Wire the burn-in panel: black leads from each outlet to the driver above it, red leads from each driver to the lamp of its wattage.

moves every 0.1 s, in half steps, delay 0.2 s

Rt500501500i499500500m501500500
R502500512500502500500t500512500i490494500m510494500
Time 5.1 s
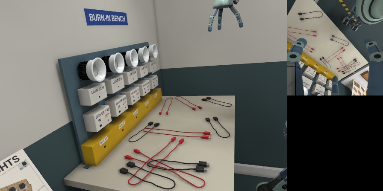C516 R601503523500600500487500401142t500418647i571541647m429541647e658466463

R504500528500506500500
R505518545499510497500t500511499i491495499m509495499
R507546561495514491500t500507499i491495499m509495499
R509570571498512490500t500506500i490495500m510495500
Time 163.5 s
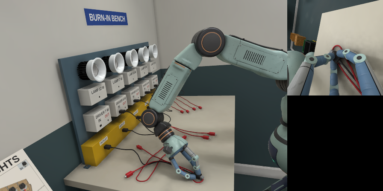C516 R531623409551569448451572549012t500490645i516504646m485504646e557515445

R503490497t500514493i476492487m523491487
R503472499t500514492i475491485m524490485
R500456500i474490484m525489484
R500444500t500510494i476490486m523490486
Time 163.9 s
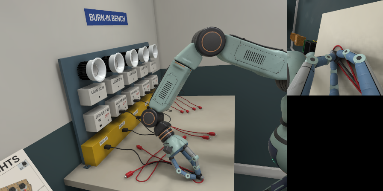C516 R531622409551569449451572549009t500494644i516504646m485504646e557514445

R500442500
R500462500
hold
hold
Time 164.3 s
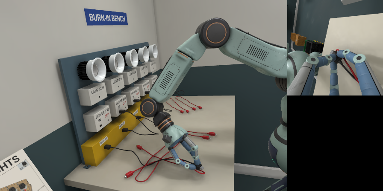C516 R531611409550570449451572549009t500494643i515505646m485504646e561506445

hold
hold
hold
hold
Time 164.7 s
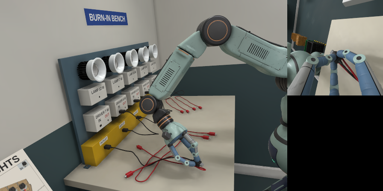C516 R531610409551569449451572549009t500494643i515505646m485504646e562506445

hold
hold
hold
hold
hold
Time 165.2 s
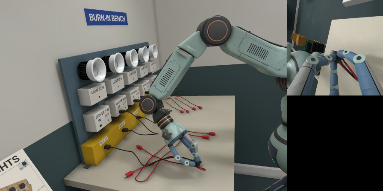C516 R531610409551569449451572549009t500494643i515505646m485504646e562506445

hold
hold
hold
hold
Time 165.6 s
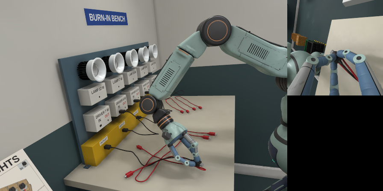C516 R531610409551569449451572549009t500494643i515505646m485504646e562506445

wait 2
R498480514501504503500
R496458531501508507500
R495444552502512510500
R493438569503512512500
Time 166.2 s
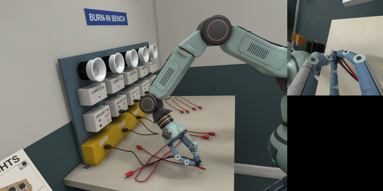C516 R531608410550570448451572550009t500494643i515505646m485504646e563504446

R488436575510496524500
R484442574517478536500t500511493i475490484m525490484
R481454559521460542500t500513492i472488482m527488482
R482468542521448542500t500515490i470487479m530487479
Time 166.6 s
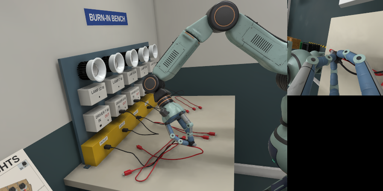C516 R529595424538577449445563555009t500494643i515505646m485504646e573493452

R480478531523440538500t500516490i468486478m531486478
R478482526525438532500
R478484521524436530500t500515490i468486477
R477488518523436527500
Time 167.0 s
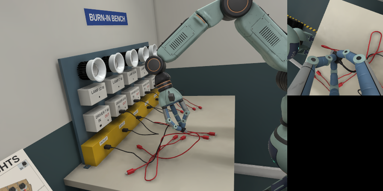C516 R525588435526593474413534537008t500495643i515504646m486504646e583484450

R476490516523436523500
R472490514524434521500
R472494514525434517500
R473496512526434515500
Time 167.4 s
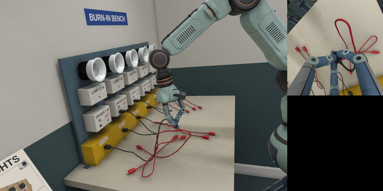C516 R519585441512599500401512494008t500496643i515504646m486504646e587481446

R469494511525434513500
R467494510527434509500
R465498511527434507500
R461500510527432507500
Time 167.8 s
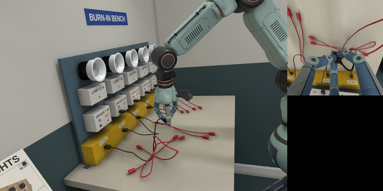C516 R512584444496598521415507448007t500496642i515504646m486504646e590479443

R461500510528434505500
R459498509529434504500
R456500507530436502500
R453502508532436501500
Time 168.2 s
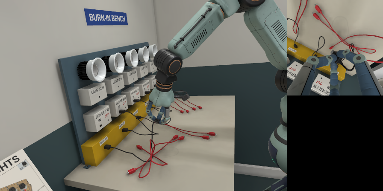C516 R504583447477591534451519415007t500496642i515504646m486504646e589479441

R449502509533436499500
R444504509533436499500
R440504509536438498500
R435506509536438498500t500514491i468487477m532486477
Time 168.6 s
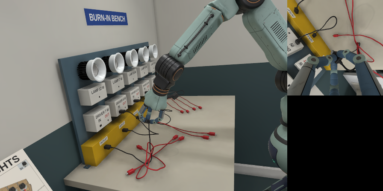C516 R493583449460583539497541409007t500496642i515504646m486504646e587481440

R429506509538438499500
R424506511538440499500
R423508513535448500500
R425508514532454501500
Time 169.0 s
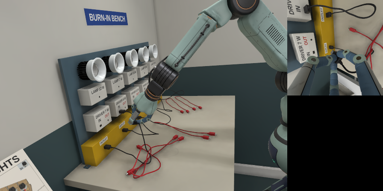C516 R478584450443574537538563432007t500496642i515504646m486504646e581485441

R434508513525466502500
R443508511518476503500
R459508511512486503500
R472504510506496502500
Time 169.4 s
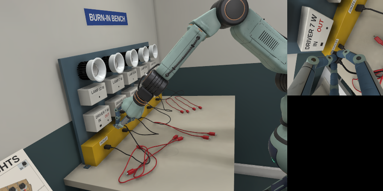C516 R462585453433567532557574465007t500496642i515504646m486504646e573492442

R487500505t500511493i470489479m529488480
R497502501501500503500t500507496i475492484m525491485
R500500500
hold
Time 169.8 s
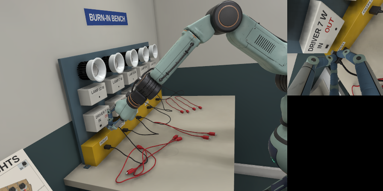C516 R455587454430564531558577473007t500496642i515504646m486504646e570496443

Ri474491485
hold
hold
hold
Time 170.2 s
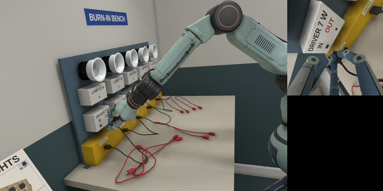C516 R455587454429563531558577474008t500496643i515505646m485505646e570496443

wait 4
R497500501
R492500503
R487500505500498500500
R482498506502496501500
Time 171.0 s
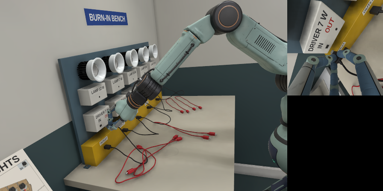C516 R455587454429563531558577473008t500496643i515505647m485505646e569496443

R482498507
R484500506
R487500505
R489498506t500506497i474492484
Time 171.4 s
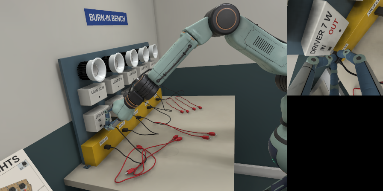C516 R452586456429563531558578475008t500496643i515505647m485505646e568498443

R489500506
R490500504
R490500504
R487502505t500508495i472489481m528490481
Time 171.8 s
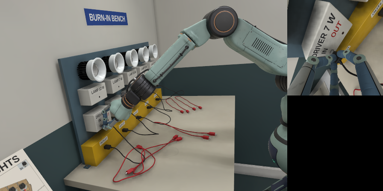C516 R449586457429563531558578475008t500495643i515505647m485505646e566500444

R484504506t500510494i469488479m531488479
R482504507t500512493i467486476m533486476
R479504508
hold
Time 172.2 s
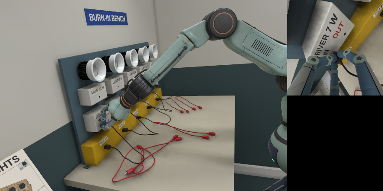C516 R448586457429563531558578475008t500496642i515506646m486505646e565501444

Rt500513491i469484478m531485478
hold
hold
R497504501
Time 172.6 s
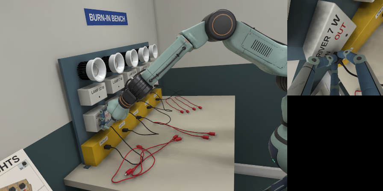C516 R446586458429563531558578475007t500497642i515506646m486506646e565502444

R505502498t500510494i475488485m524488485
Rt500504498i491496496m509496496
Rt500499500i501501500m500501500
Rt500497500i502502500m498502500
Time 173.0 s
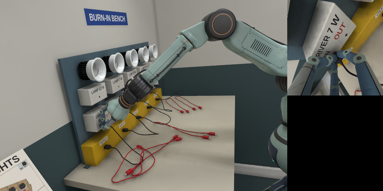C516 R447586458429563531558578475007t500497642i515505647m485505646e565501444

Rt500496500i504503500m497503500
Rt500489502i503505499m497505499
Rt500485503m497505499
Rt500488503i499502500m500503500
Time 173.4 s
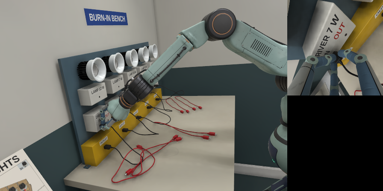C516 R447586458429563531558578475013t500494642i518506647m483507647e565501444

R503500499t500490502i502503500m497503500
R505496498t500491502
R508494497t500490502
R516490494t500491502
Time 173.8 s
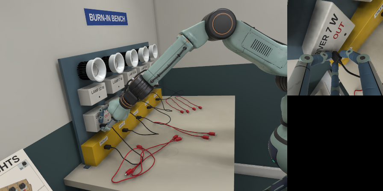C516 R447586457429563531558578475026t500482645i519510647m481511646e565501444

R524488489
R535482484t500500501
R546478485t500505500i498499500m502499500
R563480490494510498500t500507497i493496497m507496497
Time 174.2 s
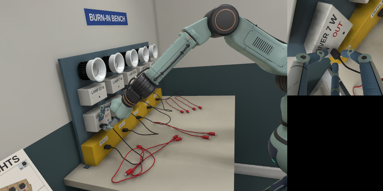C516 R451584456428563530558578475036t500471647i521512646m478513646e568497443

R578486496486524496500t500504499i498499500m502499500
R586498508476542496500t500509497i491495496m509495496
R586508517468556498500t500500501i502501502m498501502
R581512519468564498500t500504499i493496498m506496498
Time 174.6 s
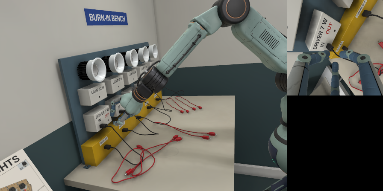C516 R464580453431565533556576467026t500477645i517510645m482510645e577489442

R577514519470568498500t500496502i505503503m496502503
R571516521470570498500i504502501
R567516522472570499500t500497501m495503502
R564516523475570498500
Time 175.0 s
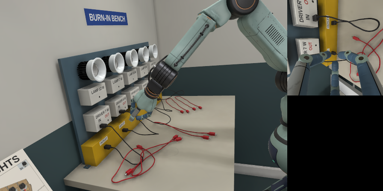C516 R483582458449574545531564430020t500480645i514508645m485508645e583484442

R562516522477570497500
R560516523479572498500
R560518523482572497500
R556518522483572495500
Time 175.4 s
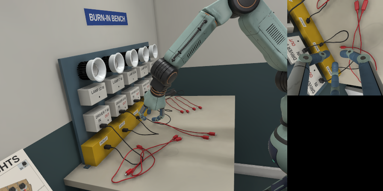C516 R497586462474583550489549413029t500477646i519511646m481511647e584483442

R555518523483574495500
R553520524483572493500
R551520524486572492500
R551520524487572490500
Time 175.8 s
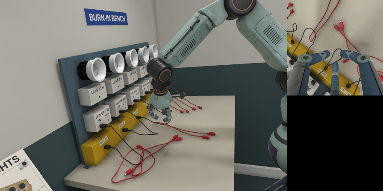C516 R511589467501589545445538426029t500477646i520511646m480511647e582484445

R551520524488572488500
R550520526489570485500
R548522525490568483500
R548522525488570482500
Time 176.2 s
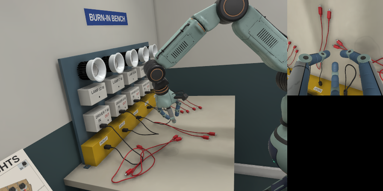C516 R523594472528592528415537461029t500477646i520511646m480511647e578488451

R549524527489570480500
R549526527489568476500
R547528527487564475500
R543530522489558476500
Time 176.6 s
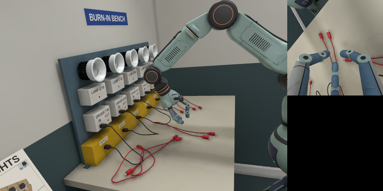C516 R535599477548588499412548505029t500477646i520511646m480511647e574493460

R539530521490550476500
R534532517490538478500
R525534513492528483500
R516530509494516489500
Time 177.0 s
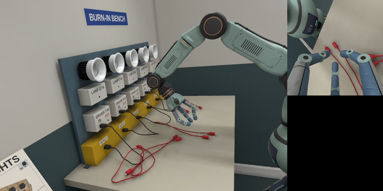C516 R545605481556577469432564536029t500477646i520511646m480511647e571502472

R508524506497506492500
R504514502499502497500
hold
hold
